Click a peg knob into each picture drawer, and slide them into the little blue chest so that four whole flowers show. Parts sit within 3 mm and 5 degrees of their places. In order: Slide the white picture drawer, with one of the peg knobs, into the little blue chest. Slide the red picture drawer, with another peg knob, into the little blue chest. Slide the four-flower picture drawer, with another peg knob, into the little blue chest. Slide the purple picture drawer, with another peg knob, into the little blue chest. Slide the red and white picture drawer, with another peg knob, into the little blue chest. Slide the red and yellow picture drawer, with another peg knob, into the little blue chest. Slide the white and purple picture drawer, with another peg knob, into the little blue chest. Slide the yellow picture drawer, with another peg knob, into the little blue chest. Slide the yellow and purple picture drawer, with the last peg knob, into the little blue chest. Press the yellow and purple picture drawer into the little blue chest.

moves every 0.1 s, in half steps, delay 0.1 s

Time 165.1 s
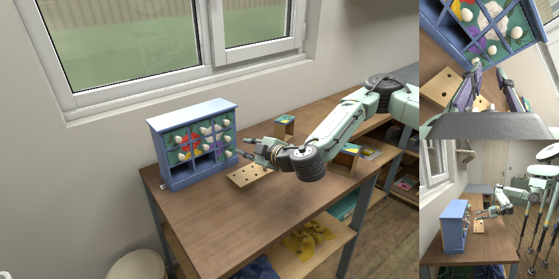C529 R522605416453531583542425551030e623569416

R532512517463502481500
R531514520463504481500
R530516522465504480500
R531514524466502482500
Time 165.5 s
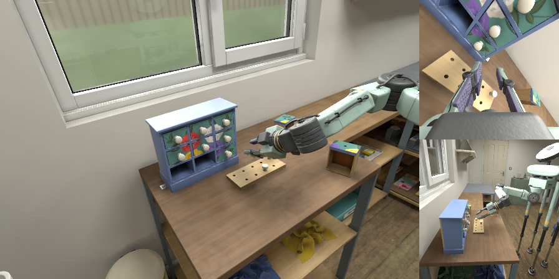C529 R528608419460557572534436569030e632569418

R530512527464502483500e533500503
R530514527463504481500e526500502
R528512528465504480500
R527512529463502481500
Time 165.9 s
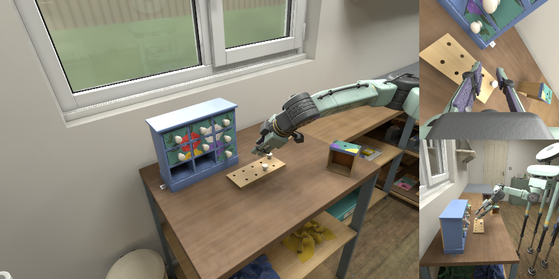C529 R535611424470578555528452583030e638570419

R526512527464502483500
R526512527466504482500
R524510524466504482500
R521510523466502482500
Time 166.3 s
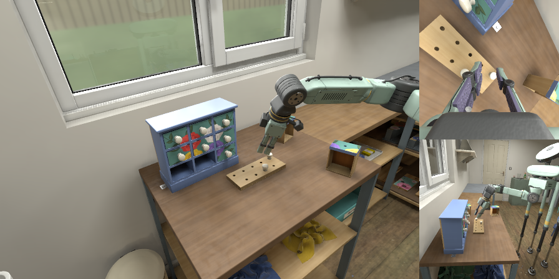C529 R541613431484594531524474593030e639573419

R518510522466502482500
R517508518468502483500e474500498
R514506513475502486500e478498498
R510504510478502489500e480496497
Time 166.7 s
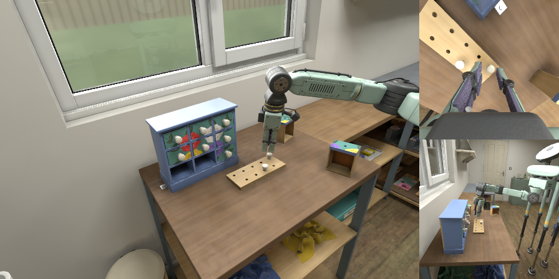C529 R544615434495599510524492597030e635574419

R506504506e486502499
hold
hold
hold
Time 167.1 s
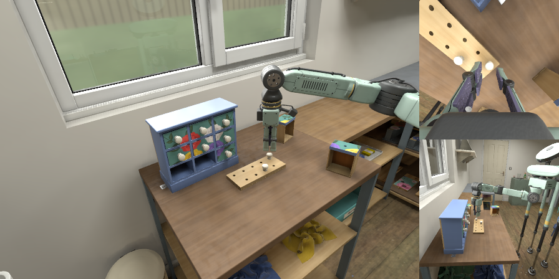C529 R546615436500600500524500597030e633574419

hold
hold
R501512502
R503526501499502498500
R503538501
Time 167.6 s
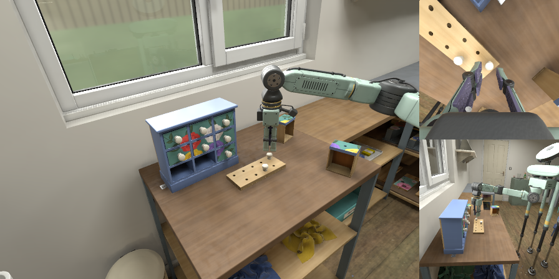C529 R546617436500600500524500597030e633575419

R500540500500500500500
R500536500
R500528500
R500518500
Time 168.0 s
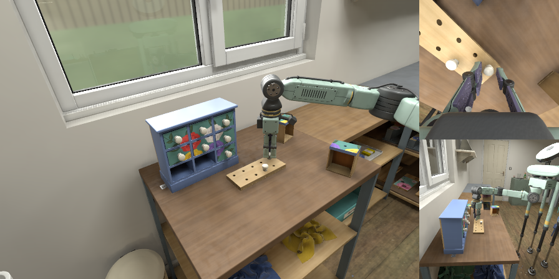C529 R546625436500600500525500597030e633580419

R500510500
hold
hold
R500500500500500500470
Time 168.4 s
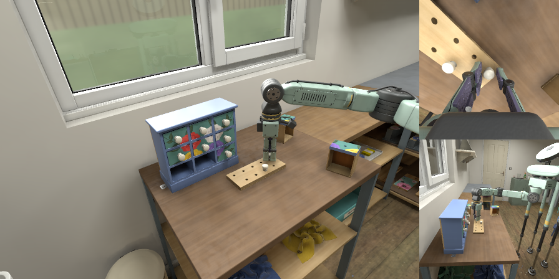C529 R546627436500600500525500597030e633580419

hold
hold
hold
hold
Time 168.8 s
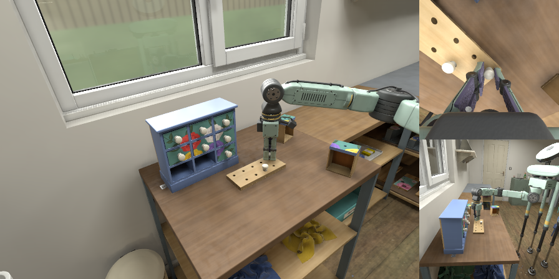C529 R546627436500600500525500597020e633580419

hold
hold
hold
hold
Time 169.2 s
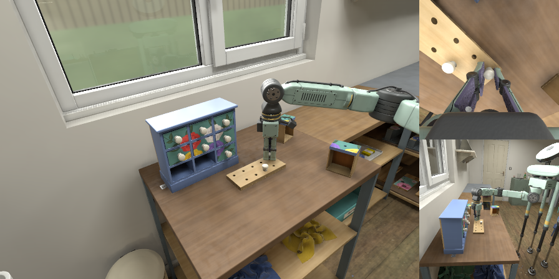C529 R546627436500600500525500597019e633580419

hold
R500492500e501488502
R500480500
R500464500
R502452504
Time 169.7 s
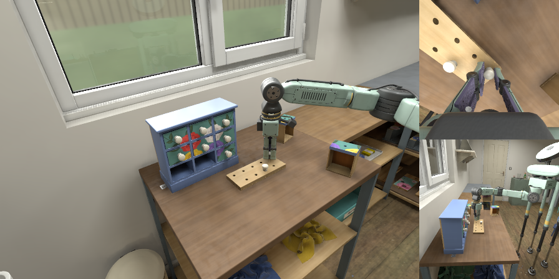C529 R546625436500600500525500597019e634579419

R510446519500504500500
R522444536500506500500e512450498
R533446553500510500500e519440497
R539446565500512500500e516450496
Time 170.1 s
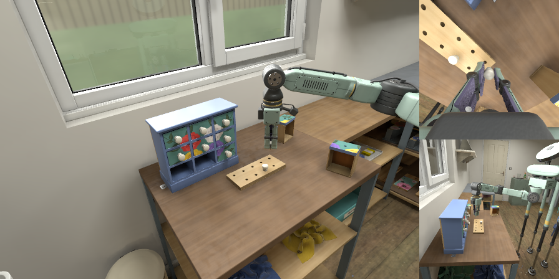C529 R548614440500600500527500596019e634572419

R545448576500514500500e516470496
R551452582500516500500e510474497
R552456585502516499500e507476496
R551462582502516499500e500480496
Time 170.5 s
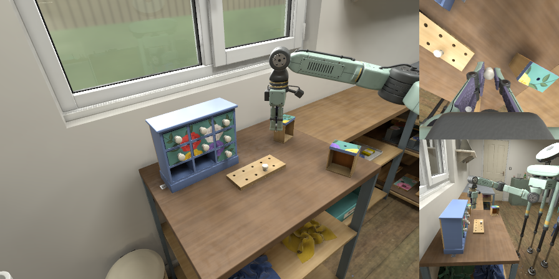C529 R557603455500600499536501593019e637564418

R550470580502514499500e494482497
R546478573502514499500e488482495
R538486563502512499500
R528492548502508499500
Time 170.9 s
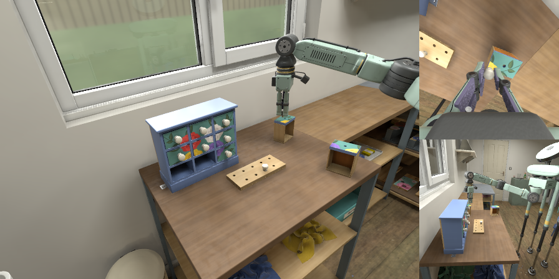C529 R568597471500600499546501589019e636560417

R517496527502504499500
hold
R501500502
hold
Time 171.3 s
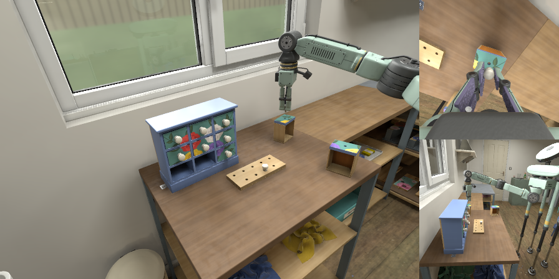C529 R572595477500600500550500587019e634559417

hold
R500512500
R500524500
R500530500
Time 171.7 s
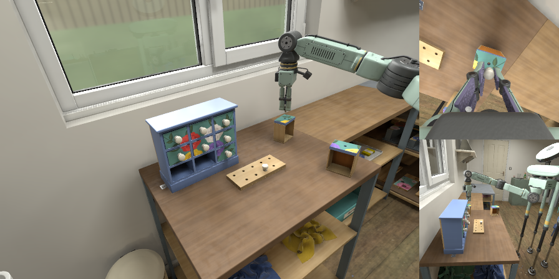C529 R572596478500600500549500587019e634559417

R500528500
R500526500
R498524501
R500520500
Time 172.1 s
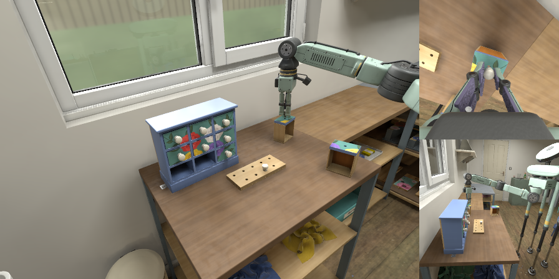C529 R572602478500600500549500587019e636563418

R500518500
R500518500
R500514500
hold
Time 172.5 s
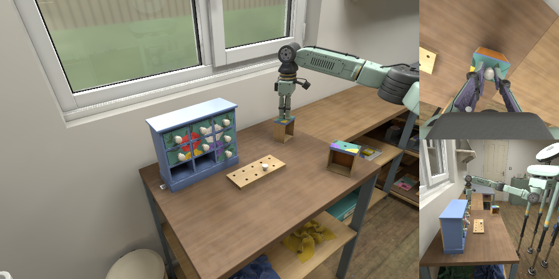C529 R572605477500600500549500587019e636565418

hold
R500506500
R500498500
R500488500e496484497
R500478500
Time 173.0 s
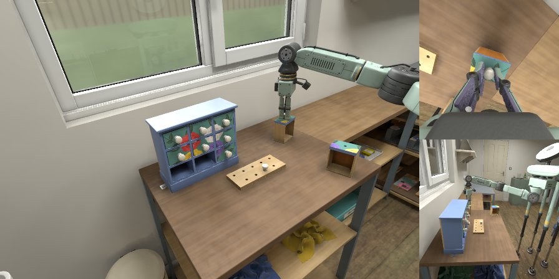C529 R572605477500600500550500587019e637565418

R500470500
R500474500
R500484500
hold
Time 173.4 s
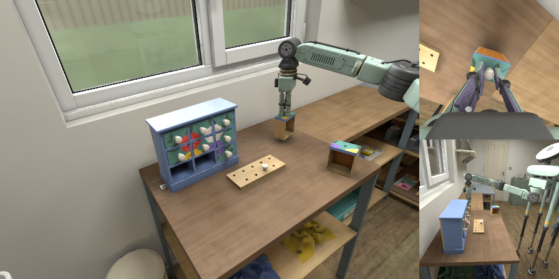C529 R572601478500600500549500587019e635561417

hold
hold
R496498493503494496500
R492494486507488492500
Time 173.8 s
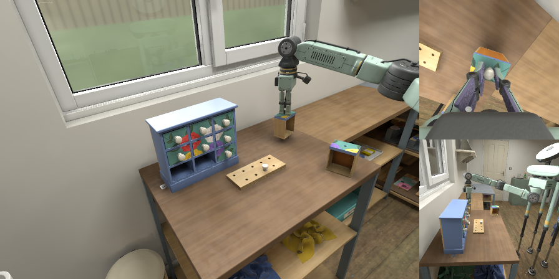C529 R572600477500600500549500587019e635561417

R489492479511482487500
R486490474512478484500
R482492466515474481500
R479492461516470480500
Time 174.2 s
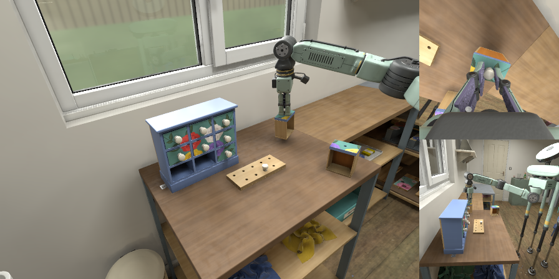C529 R569598473509599509536488592019e635559417

R479492457516470480500
R477492453516470480500e499478494
R475494450516470480500e490474494
R473494449515470481500
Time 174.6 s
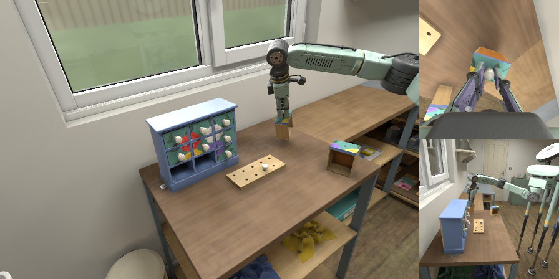C529 R565597464520595525513473595019e635556416

R472494447515470481500
R470496444516470480500
R469496442518470479500
R468496440516470478500e470476486
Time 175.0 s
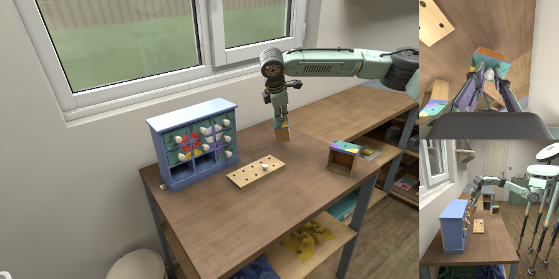C529 R559596452526588540488461591019e632552414

R468496440516472478500
R467496438516470480500
R467498438516470480500
R467498438516470480500
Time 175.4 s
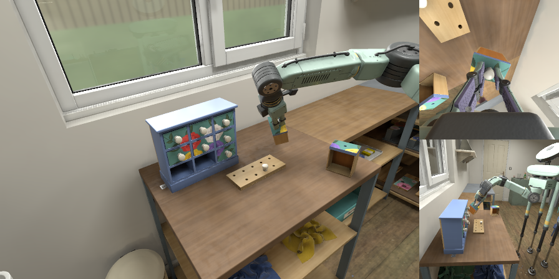C529 R551595438528576559459454579019e624547411

R464498437516470480500e457480480
R463500436516470480500e454480477
R463500436516470480500e451484476
R462502437515470481500e451490476
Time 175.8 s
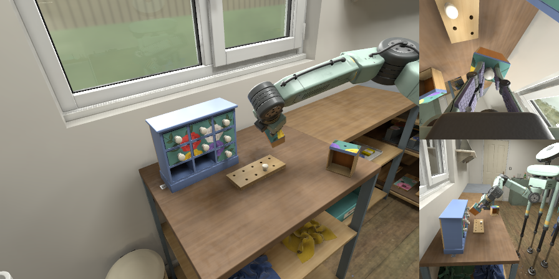C529 R545595427525566571440453564019e617544408

R462504437515470481500e447492474
R461506435516470480500e446492470
R461508435516470480500
R457510437518470479500
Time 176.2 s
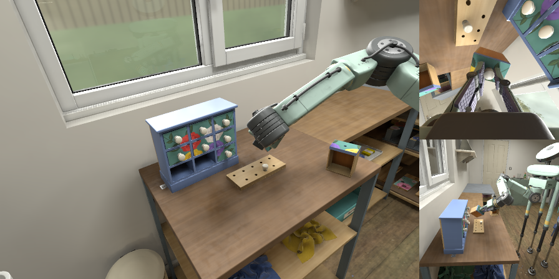C529 R537596414517554583421457544019e606542403

R457514437518470479500
R458518439516472480500e443496458
R455522438516470480500e441498452
R453524441518470479500e441506452
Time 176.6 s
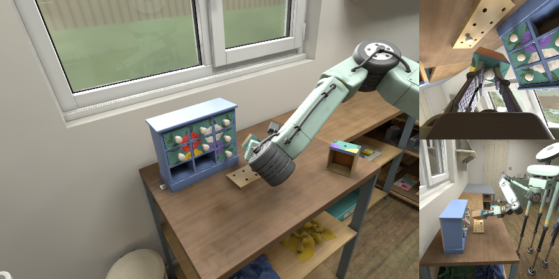C529 R528600401506541591408466521019e594542395

R452528444518472479500e441514454
R448530449518472479500e443518453
R444532455518472479500e448520453
R442534459521472480500
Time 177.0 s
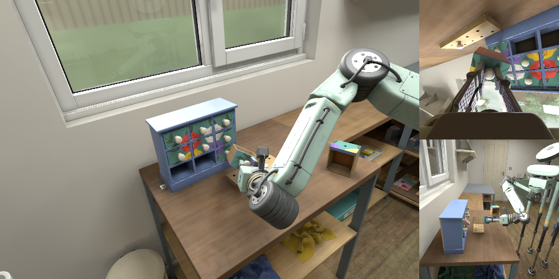C529 R517605389492528596402479498019e582544385

R438532465521472480500
R438530469521472480500
R437530475520472478500
R438528481523472479500
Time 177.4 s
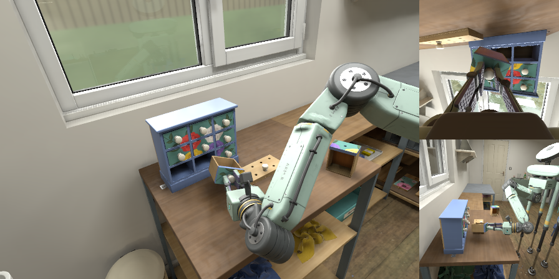C529 R504612382477516596403496477019e573550376

R439524487521474480500
R441522491523474479500
R445514495521474480500e490522494
R451510497520476482500e498524510
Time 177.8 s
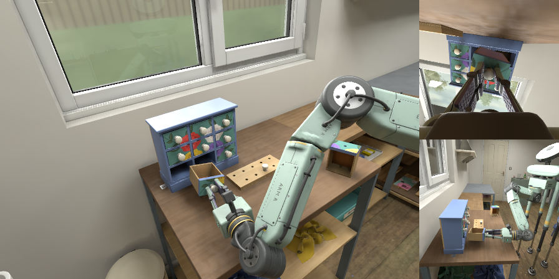C529 R492617380462506592409516461019e567554369

R460506501516480487500e503524519
R470502503512484489500e503522519
R484498504508490494500e507510517
hold
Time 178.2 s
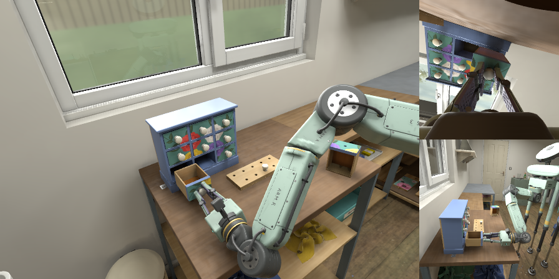C529 R484618380450501587417529452019e567559371

R498500501
hold
R500500500
hold
R499498503
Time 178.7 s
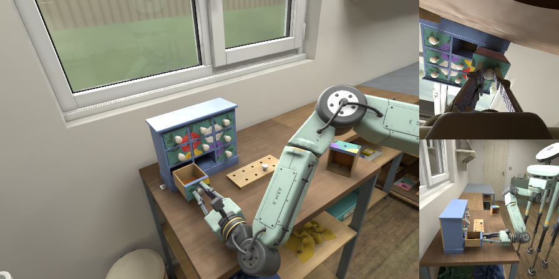C529 R484618380449500586418529451019e567560372

R495498507
R493498513
R492500515
R491500516
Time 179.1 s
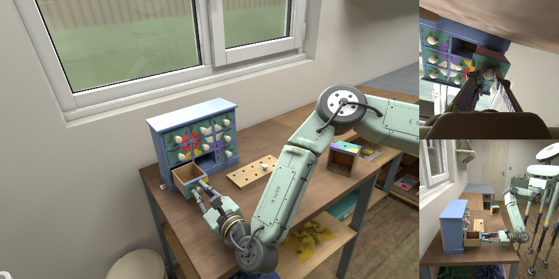C529 R483618382449500586418529452019e567560373

R491500516e504510512
R492500511e504512512
hold
hold
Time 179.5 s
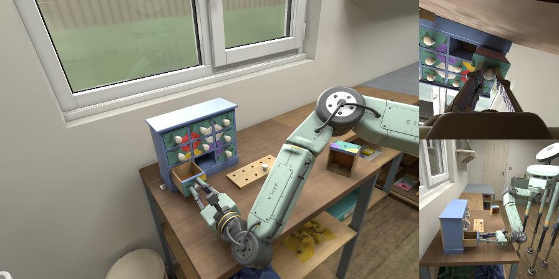C529 R481618384449501586418529451019e568561375

hold
R492500515
R481500533e506514515
R471502552e509528525
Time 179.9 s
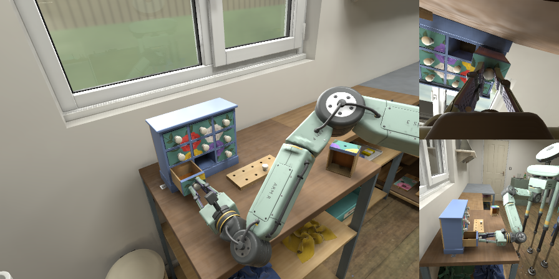C529 R480618386449500586418529452019e568562375

R465502562e509530525
R463502563e511532526
R467502554e510532522
R473502544
